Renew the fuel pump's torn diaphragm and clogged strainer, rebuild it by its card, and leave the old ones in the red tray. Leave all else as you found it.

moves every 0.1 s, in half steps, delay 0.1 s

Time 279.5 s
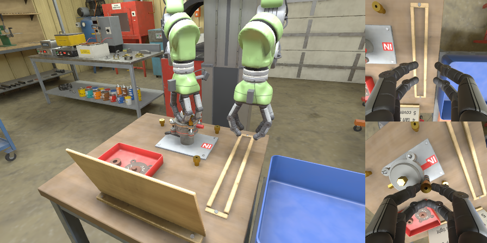C528 R500575393500600500549500413016t518484646i518516646m482506642r482495642e496537466 L545578373500600500589500455032t518524647i518476646m482477646r482524647e574538441

R498496517500606500500
R500498511499566499500
R500496506500524500500
Rt500516493i500478491m500490496
R500498500500500500500
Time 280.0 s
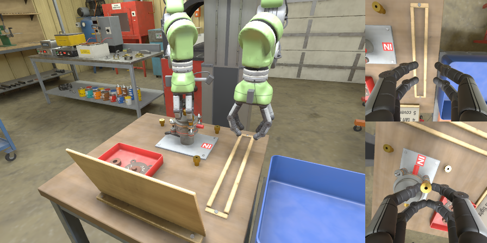C528 R499575396500600500488500401016t518485646i518516646m482506642r482495642e495540467 L545578373499600500589500455032t518524647i518476646m482477646r482524647e574538441

hold
Ri500479491m500491496r500509496
Rt500512495i500484493m500493497r500507497
R500496500500496500500t500504499i500494498m500498499r500502499
R500496500500484500500t500499500i500501500m500501500r500500499
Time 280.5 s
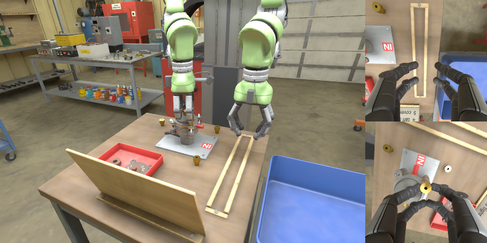C528 R499575395500600500489500401016t518483647i518516646m482506642r482494642e495540467 L545578373499600500589500455032t518524647i518476646m482477646r482524647e574538441

R500498494500444500500t500499500m500501500r500499500
R502498489499406499500t500499500i500502500m500502500r500498500
R505500486500388500500t500498500i500502500m500502500r500498500
R509500487500384500500t500498499i500503499m500503500r500497500
R512498490500384500500t500498499i500502500m500502500r500498500
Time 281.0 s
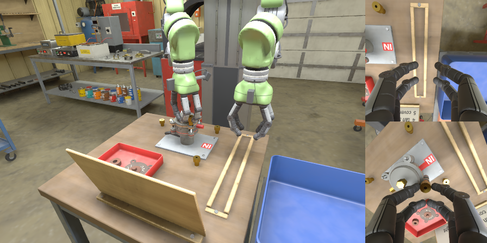C528 R500575392500600500557500418022t518480647i518519647m482509642r482492642e496538465 L545578373499600500589500455032t518524647i518476646m482477646r482524647e574538441

R515498492500384500500t500500499i500501500m500504501r500495501
R517498497500382500500m500507503r500493503
R517498499499384499500m500508503r500492503
R516498504499384499500m500507503r500493503
R517500508500384500500
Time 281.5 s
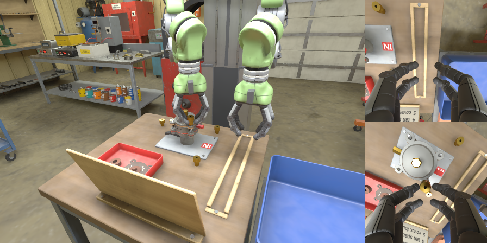C528 R505575390500600500599500514024t518480646i518520646m482517645r482484645e497533464 L545578373499600500589500455032t518524647i518476646m482477646r482524647e574538441

R516500512500384500500r500497501
R513500515500384500500
R509498517500382500500m500501500
R506498520500384500500
R504498520499384499500
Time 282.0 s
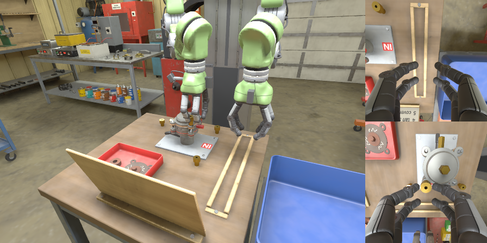C528 R508575393500600500531500595024t518480646i518520646m482520646r482480646e498530467 L545578373499600500589500455032t518524647i518476646m482477646r482524647e574538441

R499498518499384499500
R495498520500382500500
R492498517500390500500
R495500512500434500500
R497500506500478500500
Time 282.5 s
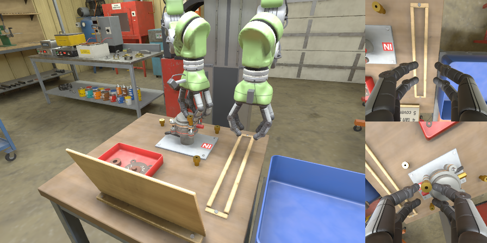C528 R508575398500600500435500576024t518480646i518520646m482520646r482480646e497526473 L545578373499600500589500455032t518524647i518476646m482477646r482524647e574538441

R499498501500496500500
Re500466506
Re499468507
Re500478506
hold
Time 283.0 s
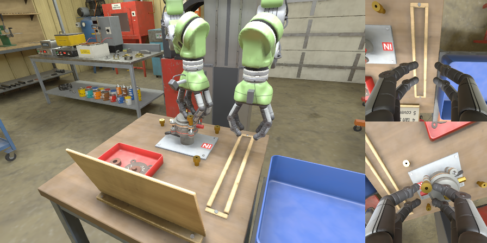C528 R507575398500600500431500573024t518480646i518520646m482520646r482480646e497523474 L545578373499600500589500455032t518524647i518476646m482477646r482524647e574538441

hold
R500498503500504500500t500502500i500497500m500498500r500502500
R501498501500508500500t500504500i500495500m500495500r500504500
R501500501499512501500
R503500500499520501500t500504500i500499500m500496500r500504500
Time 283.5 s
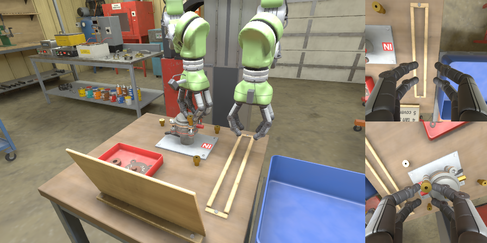C528 R507575398500600500434500575020t518482646i518518647m482517646r482482646e497522474 L545578373499600500589500455032t518524647i518476646m482477646r482524647e574538441

R504498496500556500500t500504499i500491497m500493498r500507498
R505498488499594499500t500510496i500482493m500485494r500515494
R504500484499612499500t500516492i500475488m500479489r500521489
R501500484500616500500t500515493r500516492
R497498486500616500500t500517493i500474488m500486493r500514494
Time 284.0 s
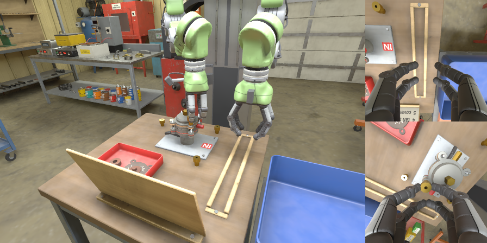C528 R508575395500600500501500600016t518484646i518516646m482505642r482494642e498525471 L545578373499600500589500455032t518524647i518476646m482477646r482524647e574538441

R492498485500616500500i500475489m500487494r500513494
R490498488500614500500e497506483
R487498491500616500500
R484498493500616500500
R483498498500616500500
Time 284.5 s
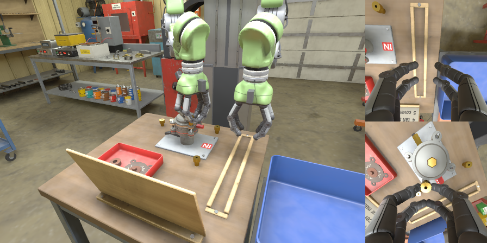C528 R505575391500600500594500535016t518484646i518516646m482505642r482495642e497529465 L545578373499600500589500455032t518524647i518476646m482477646r482524647e574538441

R482498502500616500500
R483498506500616500500
R485498510499616501500
R486498512499614501500
R488498516500614500500
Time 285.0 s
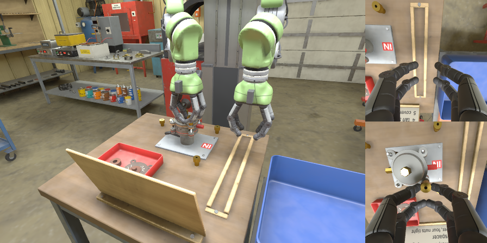C528 R501575391500600500581500441016t518484646i518516646m482505642r482495642e496533465 L545578373499600500589500455032t518524647i518476646m482477646r482524647e574538441

R491498519500616500500
R495498520500616500500
R499498518499606499500t500516493i500477489m500488494r500511494
R500498511499566499500
R500498506501524499500t500515494i500477490m500489495r500511495
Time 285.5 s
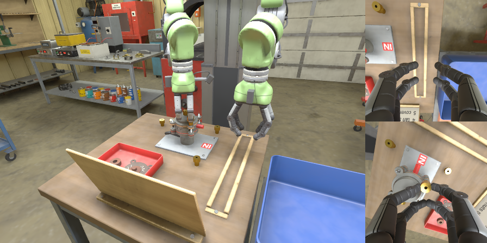C528 R499575395500600499493499400016t518484646i518516646m482505642r482494642e495539468 L545578373499600500589500455032t518524647i518476646m482477646r482524647e574538441

hold
R501498501500500500500
Ri499478491
Ri499479491m500490495r500510495
Rt500511496i500485494m500493497r500507497
R501498501500496500500t500504499i500494498m500497499r500502499
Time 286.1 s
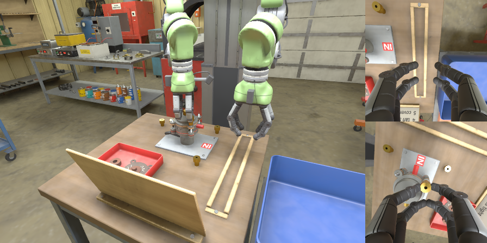C528 R499575396500600500488500401016t518484646i518516647m482506643r482494643e495539468 L545578373500600500589500455032t518524647i518476646m482477646r482524647e574538441

R500498500500484500500t500499500i500501500m500501500r500499500
R503498494500446500500t500499500m500501500r500499500
R502498489500406500500t500498500i500501500m500502500r500499500
R505498486500386500500t500498500i500502500m500502500r500498500
R508500486500384500500t500497500i500502500m500503500r500497500
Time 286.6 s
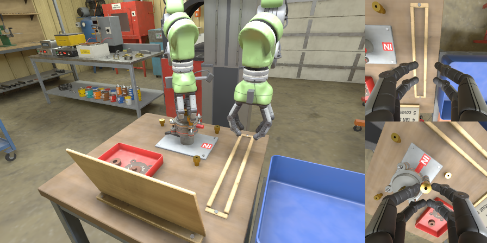C528 R500575394500600500527500404020t518482647i518518647m482508643r482492643e495537467 L545578373499600500589500455032t518524647i518476646m482477646r482524647e574538441

R511498488497382500500t500498499i500502499
R512498492497384500500m500505501r500495501
R517498497500384500500t500501500m500507502r500493502
R518498501500382500500m500508502r500492502
R517500505500382500500m500507502r500493502
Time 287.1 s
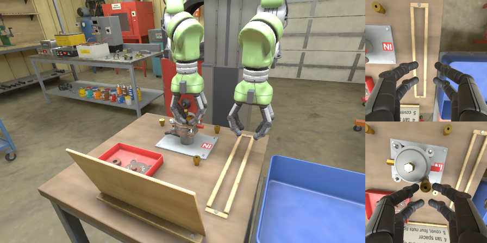C528 R503575390500600500598500481025t518479646i518520646m482513644r482487644e497532465 L545578373499600500589500455032t518524647i518476646m482477646r482524647e574538441

R517500508500384500500
R515498511500384500500r500497501
R512498514500384500500
R511498518500384500500
R508500518499384499500
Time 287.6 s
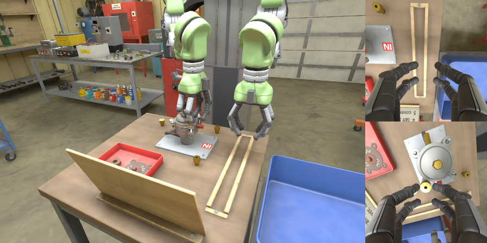C528 R508575392500600501561500579024t518480647i518520646m482519646r482480646e498528467 L545578373499600500589500455032t518524647i518476646m482477646r482524647e574538441

R504500520499382499500
R498498520499384501500
R495498520499384501500
R492498517500390500500
R495500512500432500500
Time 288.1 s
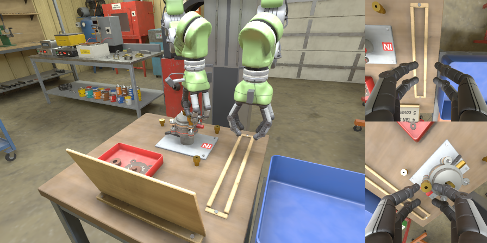C528 R508575397500600500447500585024t518480647i518520646m482520646r482480646e497524474 L545578373499600500589500455032t518524647i518476646m482477646r482524647e574538441

R497500506500478500500
hold
R499498501500500500500
hold
hold
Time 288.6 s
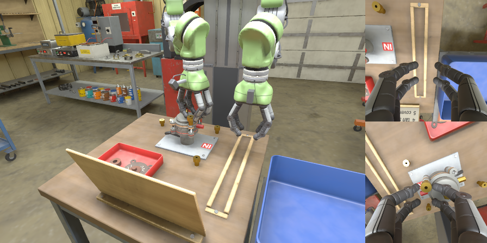C528 R507575398500600500431500573024t518480647i518520646m482520646r482480646e497524474 L545578373499600500589500455032t518524647i518476646m482477646r482524647e574538441

R501500501500504500500t500503500i500498501m500499501r500502501
R503500503500508500500t500505500i500496501m500496501r500504501
R501498501500512500500i500496500
R500498500500520500500t500501499i500498499m500498499r500502499
R503498494500556500500t500507497i500489496m500491496r500510496
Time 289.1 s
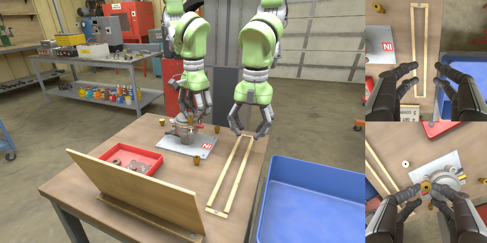C528 R508575398500600500437500578019t518483647i518518647m482517647r482483647e497524474 L545578373499600500589500455032t518524647i518476646m482477646r482524647e574538441

R505498488500594500500t501514494i500481492m500482492r500518492
R505498486500612500500t501518492i500476489m500478490r500522490
R501498484500616500500m500485493r500515493
R497498486500616500500t500518492i500476489m500487494r500513494
R492498488500616500500
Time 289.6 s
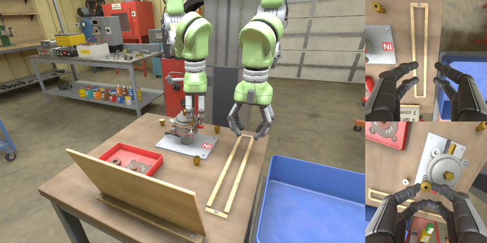C528 R508575394500600500523500597016t519484646i518516646m482506642r482494642e498527469 L545578373499600500589500455032t518524647i518476646m482477646r482524647e574538441

R490498490499616501500
R486498492499614501500
R486496495500614500500
R483496498500616500500
R483498503500616500500
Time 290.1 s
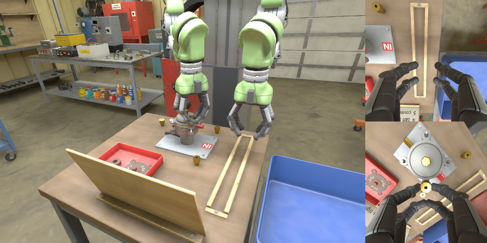C528 R504575390500600500599500514016t518484646i518516646m482505642r482494642e497532465 L545578373499600500589500455032t518524647i518476646m482477646r482524647e574538441

R483498506500616500500
R485496510500616500500
R488496513500614500500
R489498515500614500500
R492496517500616500500
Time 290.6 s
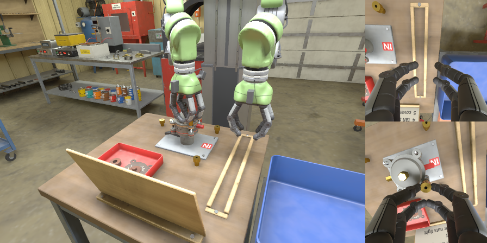C528 R500575392500600500558500419016t518484646i518516646m482505642r482494642e496537465 L545578373500600500589500455032t518524647i518476646m482477646r482524647e574538441

R495496520500616500500
R499498518500606500500
R502496513500566500500
R503496506500524500500
Re499466513
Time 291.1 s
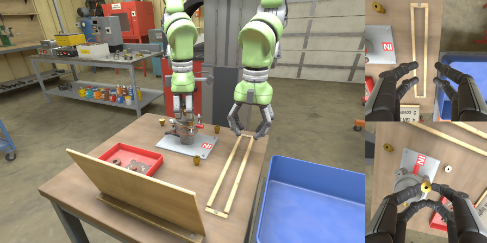C528 R499575396500600500488500401016t518485646i518516646m482505642r482494642e495540467 L545578373500600500589500455032t518524647i518476646m482477646r482524647e574538441

Rt500517493i501477490m500488494r500512494
Rt500513495i501482493m500491496r500509496
R501498501499494499500t500504499i500494498m500497499r500503499
R500498500499482499500t500499500i500501500m500501500r500499500
R501498493500444500500i500501500m500501500r500499500
R504498487500404500500t500498500i500502500m500502500r500498500
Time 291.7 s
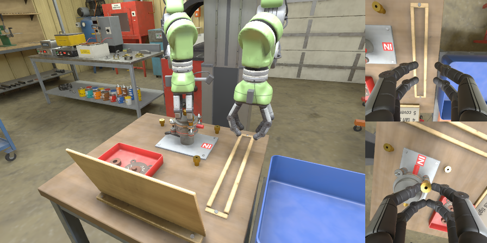C528 R499575395500600500498500400019t518483647i518518647m482507643r482493643e495540467 L545578373500600500589500455032t518524647i518476646m482477646r482524647e574538441

R505498486500386500500i500502500m500502500r500498500
R507498487500384500500t500498500i500502500m500502500r500498500
R511498488500384500500t500499499i500501500
R515500492500382500500m500502500r500498500
R517500497500382500500m500507502r500493502
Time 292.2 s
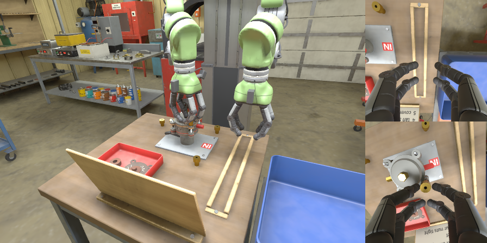C528 R502575391500600500587500450024t518480646i518520647m482509643r482491643e496535464 L545578373500600500589500455032t518524647i518476646m482477646r482524647e574538441

R517498499499384499500
R517498505499384499500m500507502r500493502
R517498508499382501500t500500501m500505502r500495502
R515498511499384501500
R513498515500384500500m500503501r500497501
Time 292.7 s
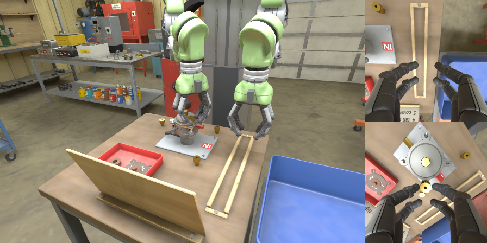C528 R506575391500600500589500546024t518480646i518520647m482517645r482483645e498532465 L545578373499600500589500455032t518524647i518476646m482477646r482524647e574538441

R511498518500384500500
R508498518500384500500
R502500518500384500500
R498500520500382500500
R495498520500384500500
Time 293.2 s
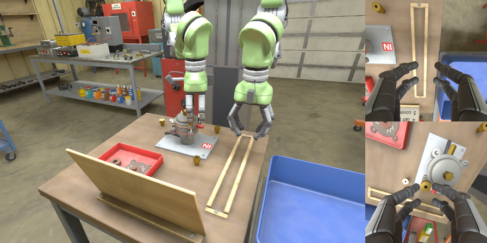C528 R509575395500600500499500600024t518480647i518520647m482520646r482480646e498528470 L545578373499600500589500455032t518524647i518476646m482477646r482524647e574538441

R494498519500392500500
R495500512500432500500
R497500506500476500500
R499498501
hold
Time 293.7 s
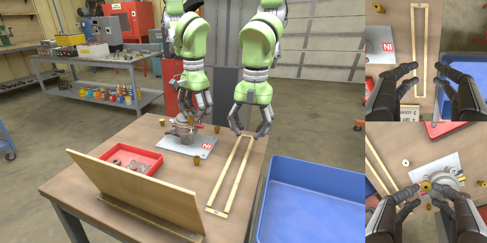C528 R507575398500600500431500573024t518480647i518520647m482520646r482480646e497526474 L545578373499600500589500455032t518524647i518476646m482477646r482524647e574538441

Rt500504500i500497500m500498500r500502500
R500498503500504500500t500506500i500495500m500496500r500505500
R501498501500508500500i500495500m500496500
R501498501500510500500t500503499i500496499m500497499r500503499
R501500499500520500500t500509496i500487495m500489496r500511496
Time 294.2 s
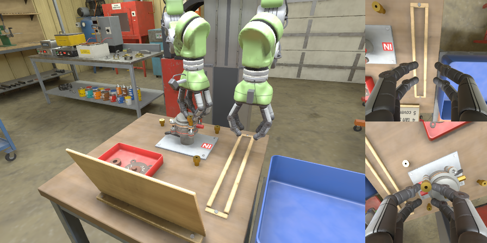C528 R507575398500600500434500575019t518483647i518518647m482517646r482484646e497526473 L545578373499600500589500455032t518524647i518476646m482477646r482524647e574538441

R503500494499556499500t500515493i500478490m500481492r500518492
R505498488499594499500t500516492i500476489m500481491r500518491
R504498484500612500500m500488494r500512494
R501498484500616500500t501515494i500479491m500492496r500509496
R497496486500616500500i500478490m500491496
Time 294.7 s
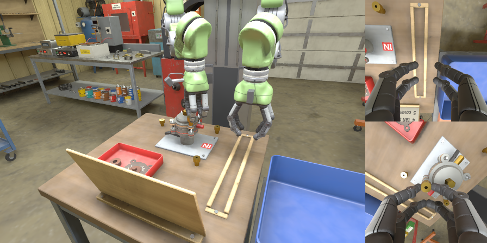C528 R508575395500600500490500600016t518485646i518517646m482506642r482494642e498529470 L545578373499600500589500455032t518524647i518476646m482477646r482524647e574538441

R492498488500616500500t500515493i500477489m500490495r500510495
R490498488500616500500
R487496491500616500500t500515494i500479491m500492496r500508496
R486496495500616500500
R483498498500616500500
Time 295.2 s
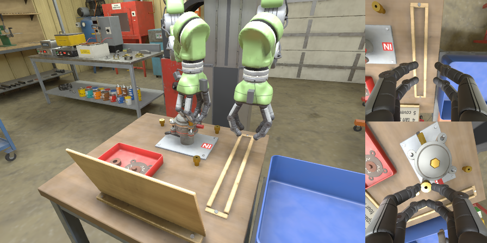C528 R506575391500600500589500545016t518484646i518516646m482506642r482494642e497533465 L545578373499600500589500455032t518524647i518476646m482477646r482524647e574538441

R483498501500616500500
R483498506500616500500t500514494i500481492m500493497
R485496510500614500500i500482492m500494497r500506497
R486498512500614500500t500513494
R489498515500616500500
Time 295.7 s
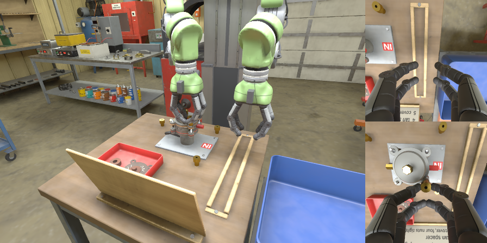C528 R501575391500600500581500442016t518484647i518516646m482506642r482494642e496538465 L545578373499600500589500455032t518524647i518476646m482477646r482524647e574538441

R492496517500616500500m500494497
R495498520500616500500t500515493i500481491m500492496r500508496
R499498518501606499500t501516493i500479490m500491495r500509495
R500496511501568499500i500478490m500490495r500510495
R500496506t501517493
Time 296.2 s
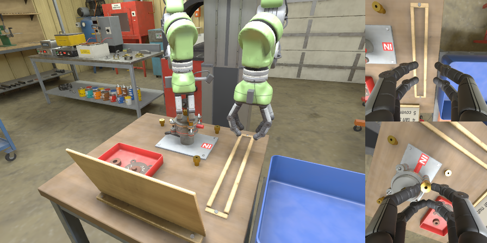C528 R499575395500600500492500400016t518484646i518516646m482506642r482494642e495540467 L545578373500600500589500455032t518524647i518476646m482477646r482524647e574538441

Rm500490495r500510495
hold
hold
hold
R501498501500496500500t500508497i500489496m500495498r500505498
R501498499500486500500t500499500i500499500m500499500r500501500
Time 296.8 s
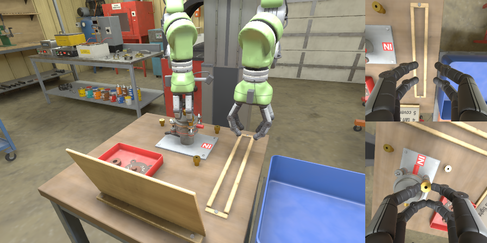C528 R499575396500600500488500401016t519484646i518516646m482506642r482494642e495540467 L545578373500600500589500455032t518524647i518476646m482477646r482524647e574538441

R503496494500446500500i500501500m500501500r500499500
R504498487499406499500t500499500i500502500m500502500r500498500
R505500486499386499500t500499500i500502500m500502500r500498500
R507498487499382501500t500498500i500502500m500503500r500497500
R512498490500384500500t500498499m500502500r500498500
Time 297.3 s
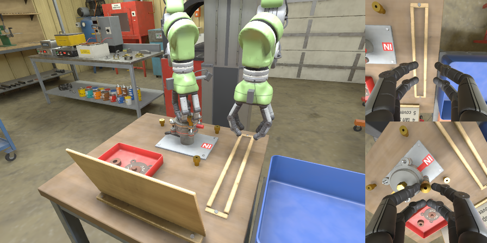C528 R500575393500600500548500412021t519481647i518518646m482508642r482492642e495538465 L545578373499600500589500455032t518524647i518476646m482477646r482524647e574538441

R515500492500384500500i500500499
R515498495500384500500t500499500i500500499m500505502r500495502
R517498499500384500500i500501500m500507502r500493502
R517498505499384499500m500508503r500492503
R517500508499382499500m500506502r500494502
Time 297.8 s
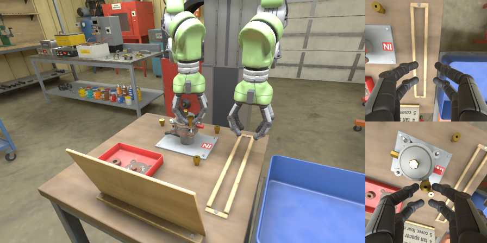C528 R505575390500600501599500514025t519479647i518520646m482514644r482486644e497533465 L545578373499600500589500455032t518524647i518476646m482477646r482524647e574538441

R515498511499384501500m500504502r500496502
R513498515499384501500m500503501r500497501
R511498518500384500500
R506498520500384500500
R502500518500382500500
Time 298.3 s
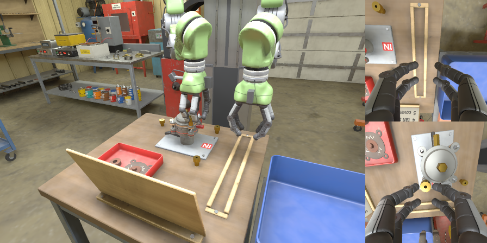C528 R508575394500600500532500595025t519479647i518520646m482520646r482480646e498529469 L545578373499600500589500455032t518524647i518476646m482477646r482524647e574538441

R498500520500384500500
R495498520500384500500
R492498517500392500500
R495498512500432500500
R499498504500476500500
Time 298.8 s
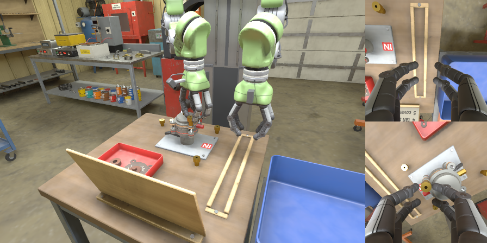C528 R508575398500600500440500580025t519479647i518520646m482520646r482480646e497526473 L545578373499600500589500455032t518524647i518476646m482477646r482524647e574538441

hold
hold
R500500503500506500500t500503500i500498500m500498500r500502500
R500500503500508500500t500505500i500496500m500496500r500504500
R500500503500510500500t500505500i500496500m500496500r500504500
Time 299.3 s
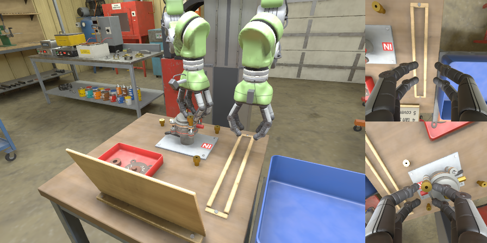C528 R507575398500600500433500574024t519480647i518520646m482520646r482480646e497526473 L545578373499600500589500455032t518524647i518476646m482477646r482524647e574538441

R501498501500520500500t500504500i500496500m500496500r500504500
R503498494500558500500t500506497i500493497m500493497r500507497
R505500488500596500500t500513494i500484493m500485493r500515493
R504500484500610500500t500518491i500477489m500479490r500521490
R501498484500616500500t500517492i500478490m500484492r500516492
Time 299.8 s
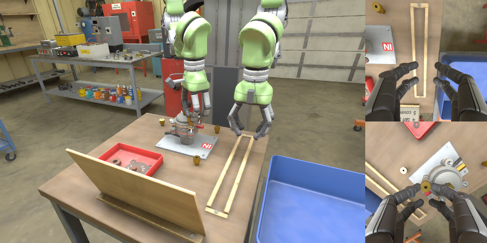C528 R508575396500600501480500598016t519484646i518516646m482507642r482493642e498528470 L545578373499600500589500455032t518524647i518476646m482477646r482524647e574538441

R497496486499616501500t500517493i500477490m500488495r500512495
R492498488499616501500
R488498489499616499500
R486496492499616499500
R484496493500614500500
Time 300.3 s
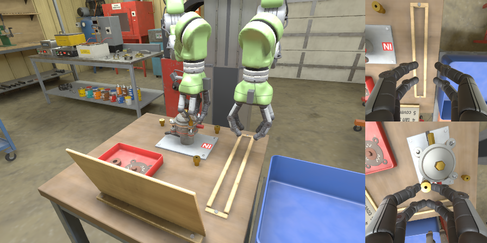C528 R507575392500600500570500571016t518484646i518516646m482506642r482494642e498532466 L545578373499600500589500455032t518524647i518476646m482477646r482524647e574538441

R483498498500614500500
R483498503500616500500
R483498506500616500500
R483498509500616500500
R485498513500616500500
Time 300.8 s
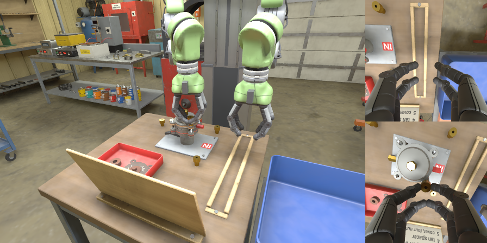C528 R502575391500600500595500470016t518484646i518516646m482506642r482494642e496536464 L545578373499600500589500455032t518524647i518476646m482477646r482524647e574538441

R488498516501616499500
R492498517501614499500
R496498519500614500500
R499496518500608500500
R502496513500568500500i500478491m500489495r500511495
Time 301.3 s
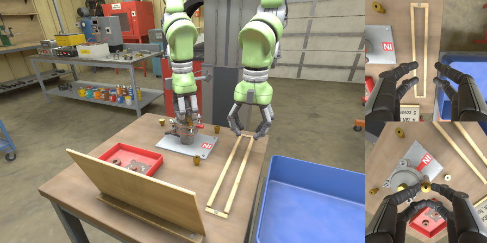C528 R499575395500600500508500400016t518484646i518516646m482506642r482494642e495541467 L545578373500600500589500455032t518524647i518476646m482477646r482524647e574538441

hold
R501498501500502500500
Rt500515493i499479490m500490495r500510495
Ri499480491m500491495r500509495
Rt500511496i499485494m500493497r500507497
R501496501500500500500t500504499i500495499m500498499r500502499
Rt500499500i500501500m500501500r500499500
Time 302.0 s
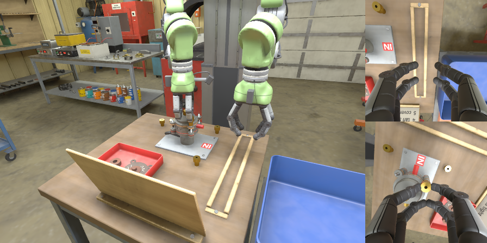C528 R499575396500600500488500401016t518484646i518516646m482506642r482494642e495541467 L545578373500600500589500455032t518524647i518476646m482477646r482524647e574538441

Ri500501500m500501500r500499500
R500496503t500499499i500502500m500502500r500498500 L499500501
R500486503t500499500i500502500m500502500r500498500 L490504502500504500500
R499474504t500495500i500505500m500508501r500492501 L479508502500510500500
R490462507500494500500t500494500i500506500m500512502r500488502 L459516503500516500500
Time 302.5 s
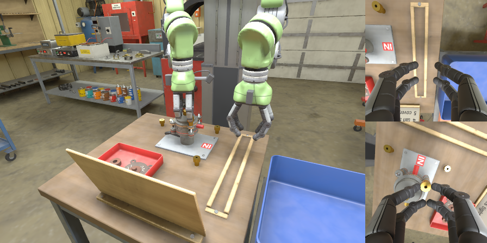C528 R499574395500600500488500401021t518481647i518518647m482508643r482492643e495539467 L544578373500600500589500454032t518524647i518476646m482477646r482524647e573539440

R479456513500486500500t500496500i500504500m500512503r500488503 L439524504500524500500
R457472526500472500500m500509502r500491502 L418532503499534499500
R435494538500458500500i500501500m500506502r500494502 L404538503499540499500
R415512547500444500500 L398540504499542501500
R404520553500436500500 L400540505500542503500
